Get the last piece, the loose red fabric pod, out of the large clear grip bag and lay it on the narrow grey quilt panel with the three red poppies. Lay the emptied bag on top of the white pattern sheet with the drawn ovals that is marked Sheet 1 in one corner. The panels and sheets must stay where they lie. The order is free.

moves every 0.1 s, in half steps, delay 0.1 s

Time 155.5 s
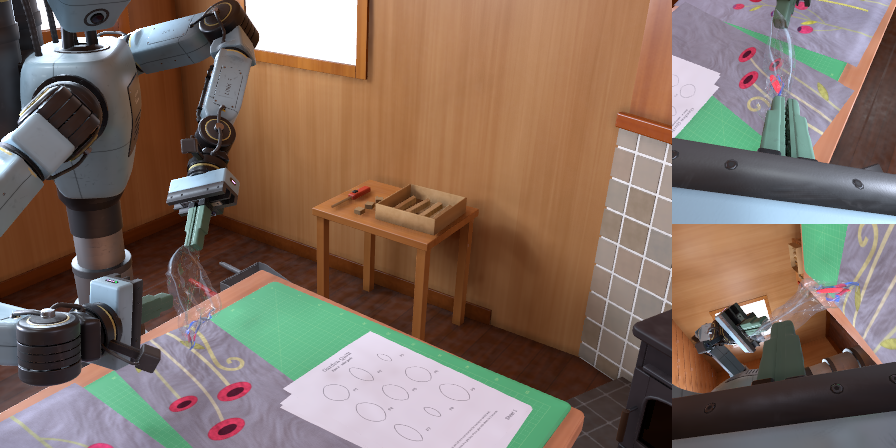C525 R443624469540524589490597478000e358616462 L446622504495556418409531527002e450554615

hold
hold
L499506511488498502500
L498512523477496500500
L502518532470494501500
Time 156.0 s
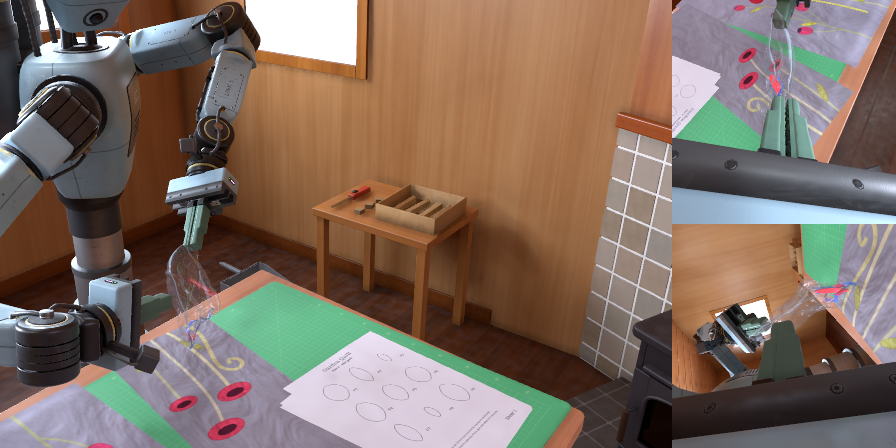C525 R443624469540524589490597478000e358616462 L446623505496553415408532524002e451556616

L501520530467494501500
L497524528464492500500
L497528528463490499500
L496532527463492499500
L493532523463492499500
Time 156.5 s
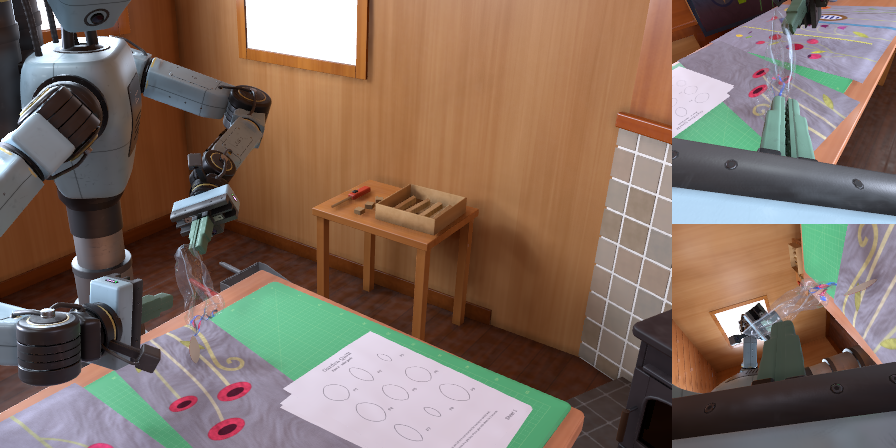C525 R443624469540524588490597478000e358616462 L445629513502524403407537507002e454603639

L494532518463492499500
L494532515465492498500
L493530513470494498500
L492526509475494497500
L495516504484496500500
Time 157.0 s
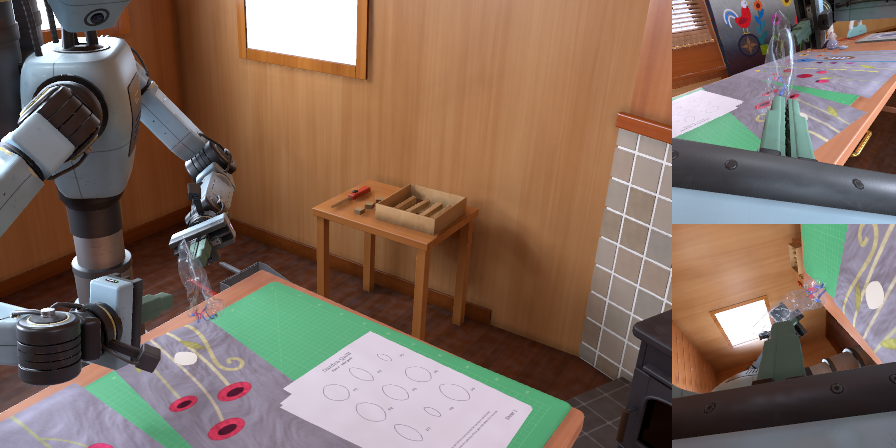C525 R443624469540524588490597478000e358616462 L444637518508493401408538489002e430638647

hold
L500500500
R500500500 L500500500500500500500
hold
hold
R518490506493510503540e498508507 L520494496505496493500
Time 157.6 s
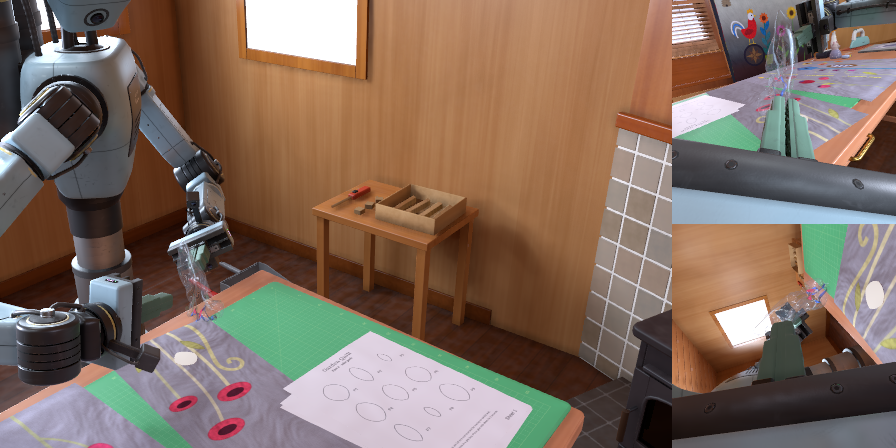C525 R443624469540524589490597478000e358616462 L443638518510488401408537486002e422644646

R534482511485520507540e499516511 L542486492511494488500
R545480515482524509540e500516510 L552482489513492487500
R548480515482526512533e508512504 L555484489514490486500
R548478515483528514500e506498495 L558484489516490485500
R551478515481528515500e506484485 L561484489517492483500
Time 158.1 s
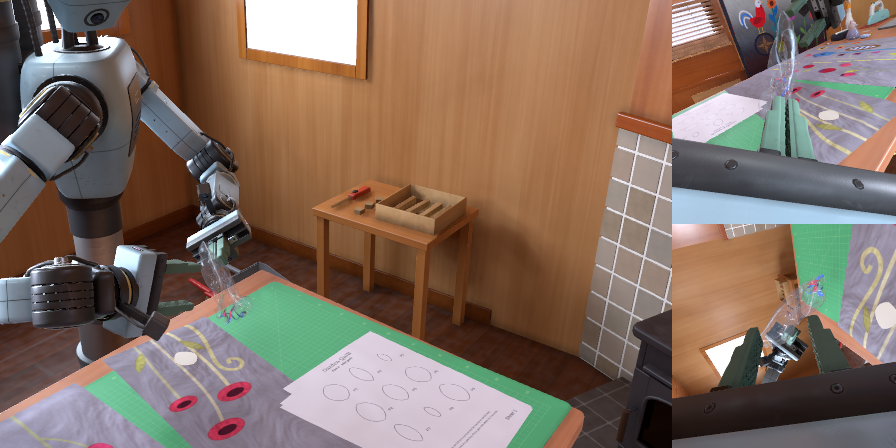C525 R453620472553540575477592468050e359619464 L455634515515497401414549485002e431637644

R552480517481528515500e517488483 L564486490517492483500e556436486
R552482517483530517500e525486480 L564488487516492485500e553434483
R552484517484530518500e531480472 L562490488517492486500e546434481
R552486517484528518500e545480469 L562492488519492485500
R551488515487528518500e550470467 L560496488519492485500
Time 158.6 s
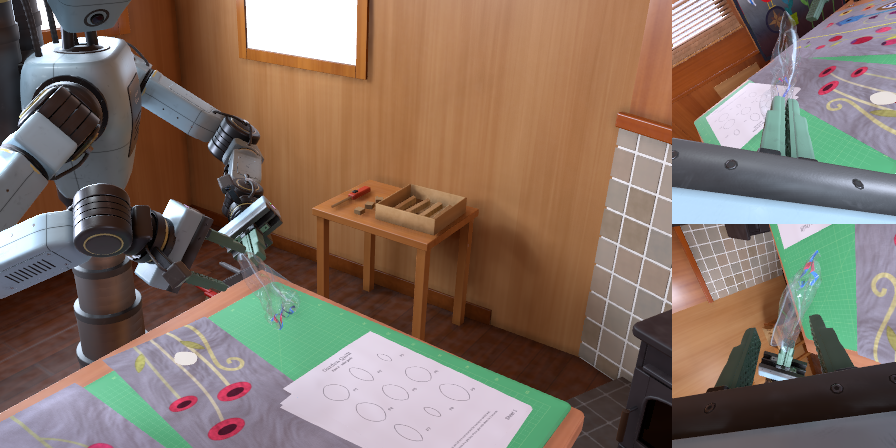C525 R467615477562560550453580462050e364614458 L472631512523510403423563488002e445621640

R548492515489528519500 L555498489517494486500
R543494514489524519500 L551496490515496490500
R538496513491522515500 L546498491514496492500
R523496507495514509500 L527500496508498494500
hold
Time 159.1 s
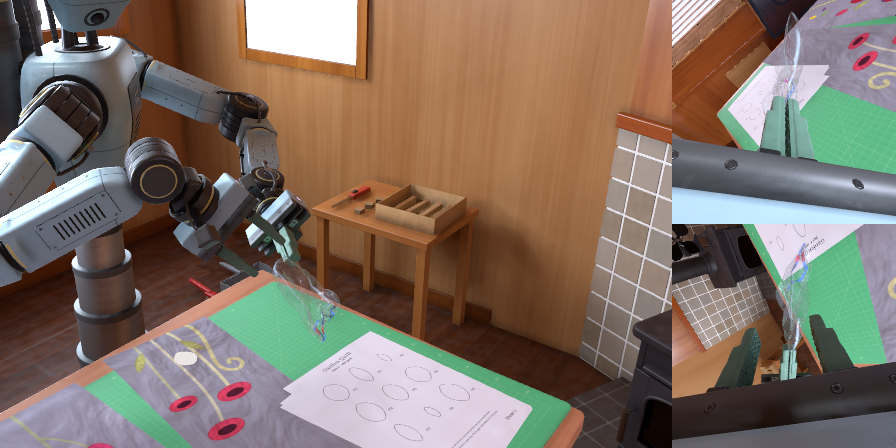C525 R479613481561574529434568468050e378603449 L486631509529520407431572494002e452605633

L500500500
hold
hold
hold
hold
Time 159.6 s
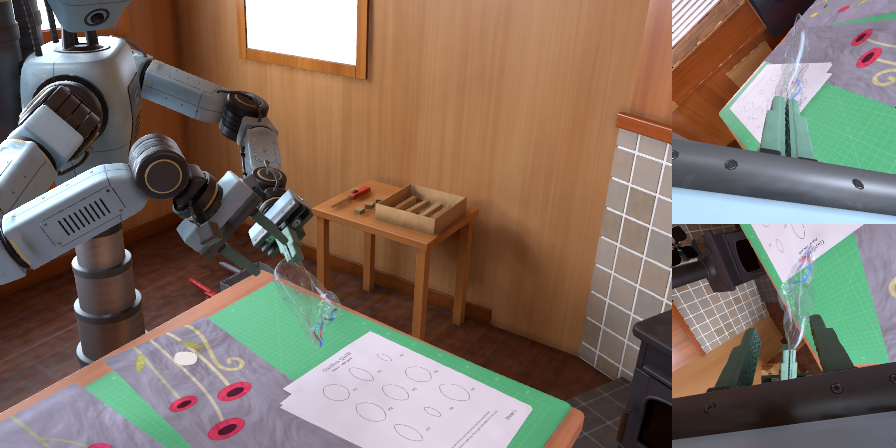C525 R480613481560574529433567468050e379602448 L487631509529520407431573494002e452604632

hold
hold
R494518499e493518508
R491536502e489532514
R501544507e492526512
R514544511e500510503
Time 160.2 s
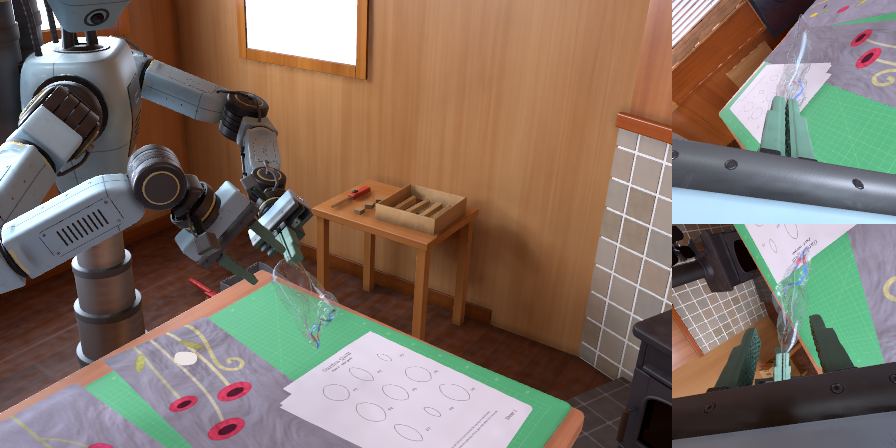C525 R479618481560574529433567468050e378606450 L486631509529520407431573494002e452604632

R521544514e509498498
R523538515500500500484e513494494
R517524512
R511514507500500500469
R507506502
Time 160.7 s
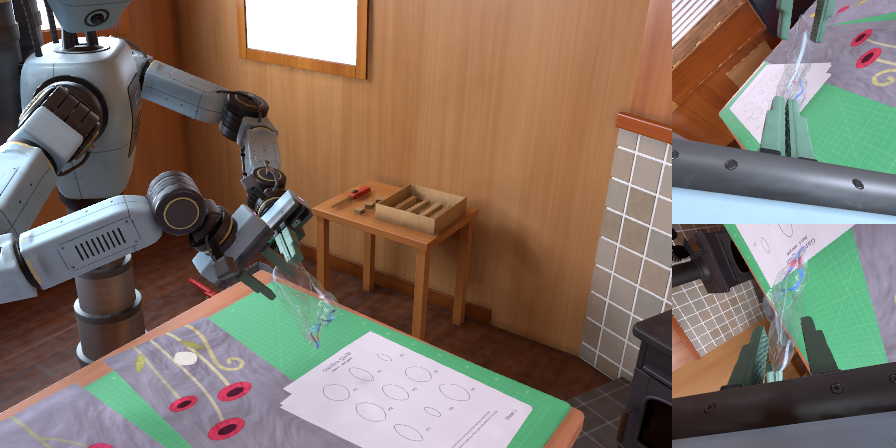C525 R484627485560574529433567468028e380606449 L487631509529520407431573494002e453604632

R503504500500500500490
R502502499500500500493
R500502500500500500495
R500500500
hold
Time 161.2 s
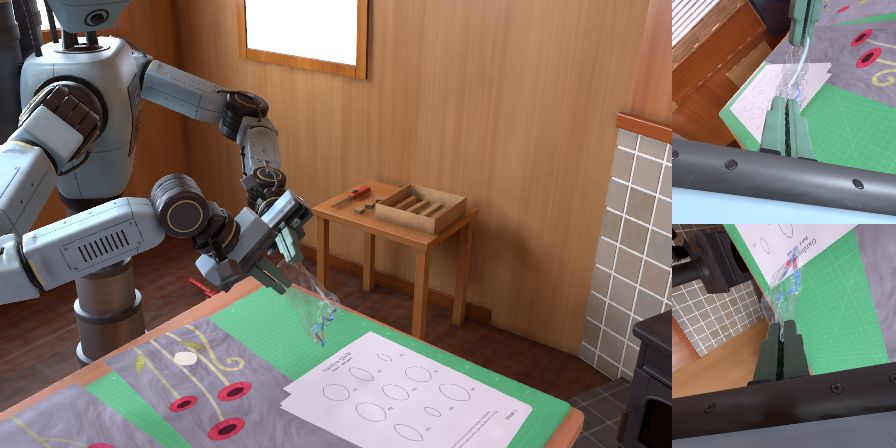C525 R484628485560574529433567468003e381606449 L487631509529520407431573494002e453604632

R500498500
R500498500500500500495
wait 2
L498500501502500499538
L498498504
L496496514
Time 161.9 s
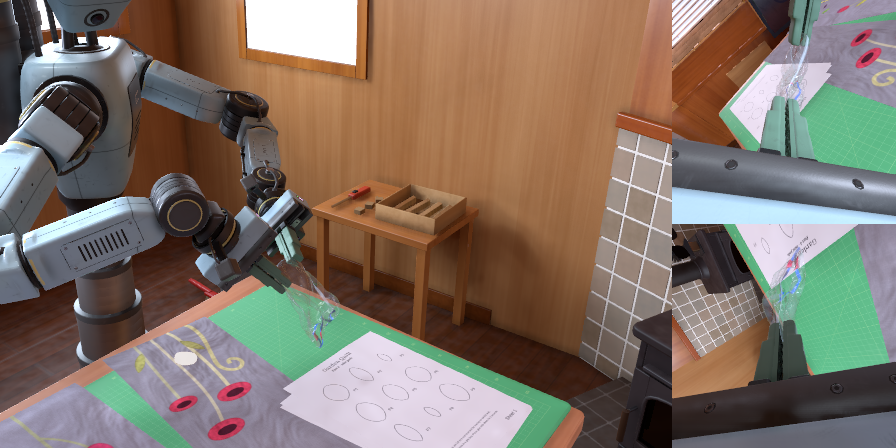C525 R484628485560574529433567468002e381606449 L486631509529521407432573495004e453604632

R503500497 L493494523501498502500
R517492486502504499500 L489490534502494506500
R534484472500506497500 L486488540506490511500
R545482464500508497500 L482488545510488515500
R547484459502508496500 L481488549511486517500
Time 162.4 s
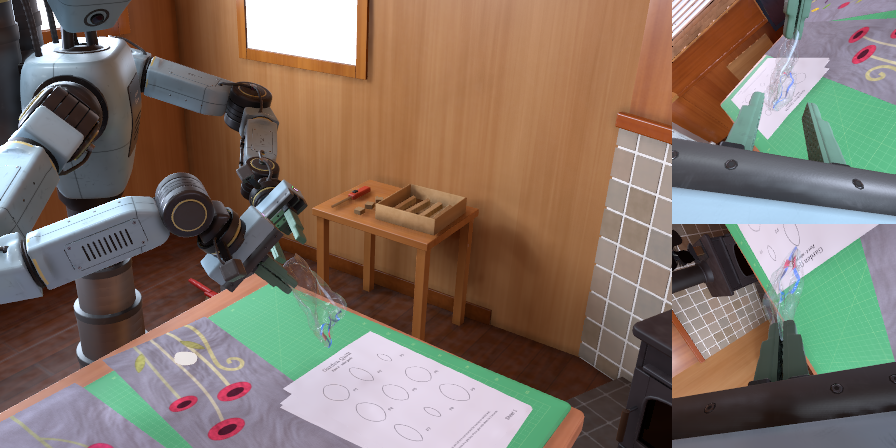C525 R488626482562574528433568470002e383605448 L484629517532524409429570493040e455599639

R550484457502508496500 L480488552511484517500
R552488456502510496500 L479486553509484518500e506450536
R556492455501510494500e534466491 L480484555509482518500e503456536
R556496455501510494500 L478484556509482518500
R553500454500510497500 L477484554509482518500
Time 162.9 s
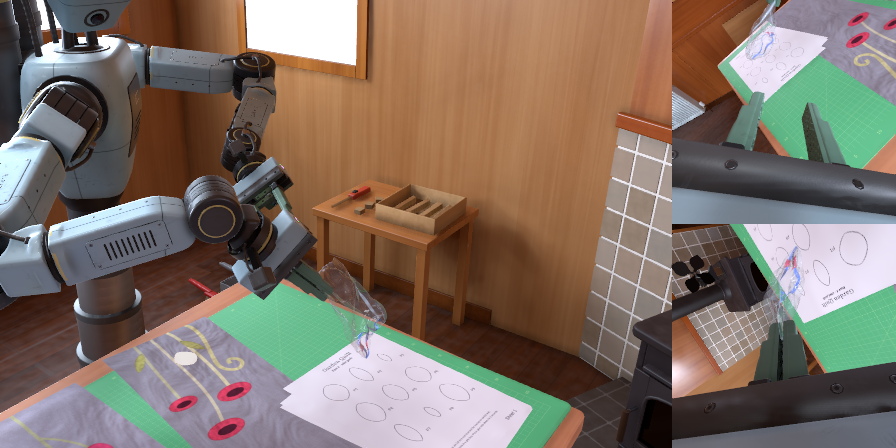C525 R502623470566571524433571476002e392598446 L479625531541539417420558488040e457585649

R552504456500510497500 L479486553509482518500
R552508456501510494500 L480486552509482518500
R550510460501510494500 L481486549508482517500
R545512464500508497500 L482486545507484515500
R539512466500508497500 L486490540506486513500
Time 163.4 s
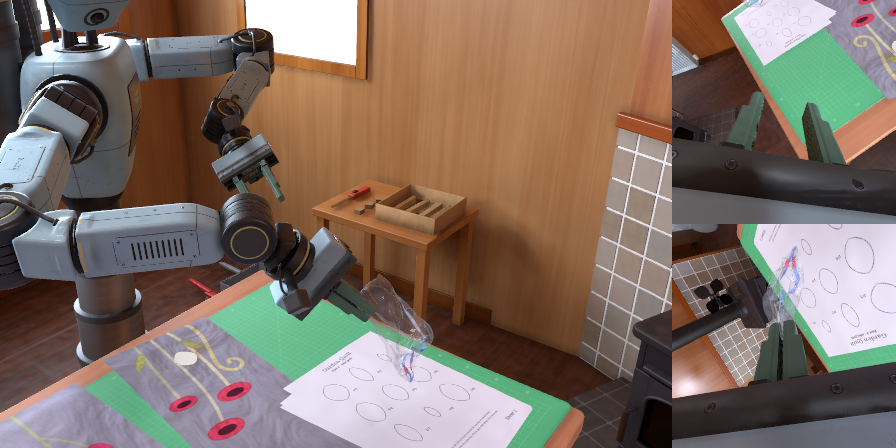C525 R517624459571568518434573483002e402588444 L473621546547552429414546478040e456573657

R524508478 L492494525505492509500
L496498508501496504500
hold
R500500500
hold
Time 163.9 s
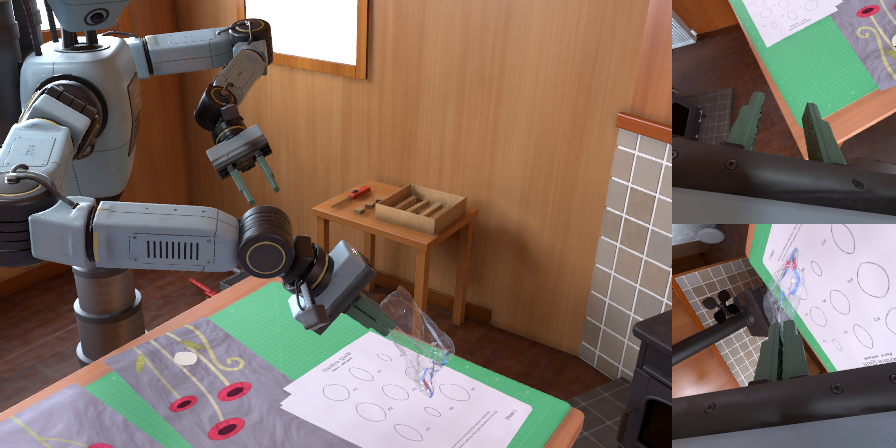C525 R522625454573567516435574485002e407582444 L471619552548557433413541473040e455569660

hold
R498514501
R498532501
R497548500500500497500
R494558499502500496500
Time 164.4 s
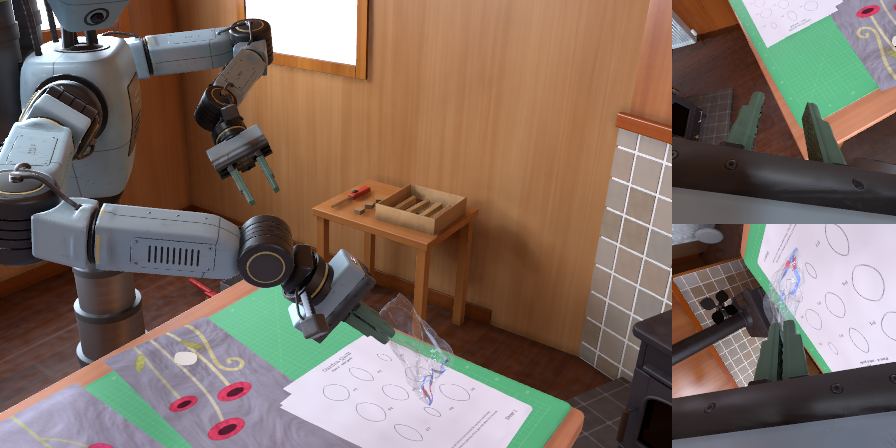C525 R522630454573567516435575485002e408582444 L471619552548557433413541473040e455569660

R487562497502500493500
R482560499501500492500
R474558500501500492500e487516497
R474552500502500493500e482518499
R477540500502500493500e482522499
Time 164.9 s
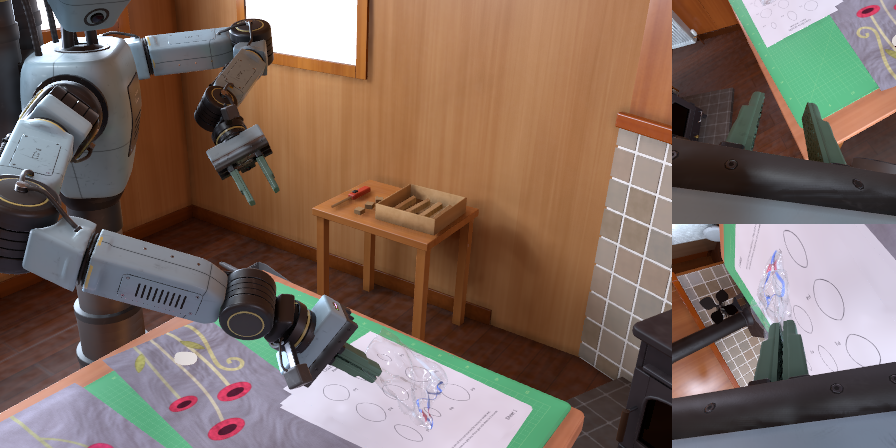C525 R518646454577562517440579486002e406584444 L471619551548557433413541473040e455569660

R484526500502500493500e484520500
R490518500e490510500
hold
hold
hold
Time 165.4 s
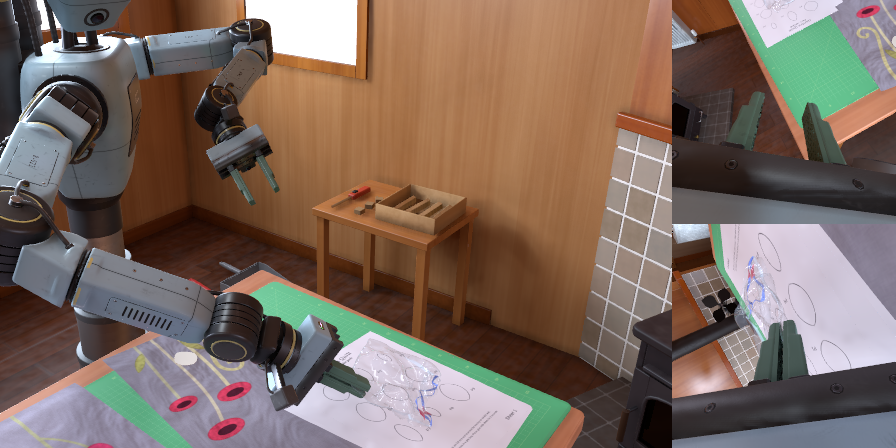C525 R515651454579559518443581487002e403588444 L471619552548557433413541473040e455569660

R499498498500500500530
hold
R500498500
R500496500
R493494501
R482492497
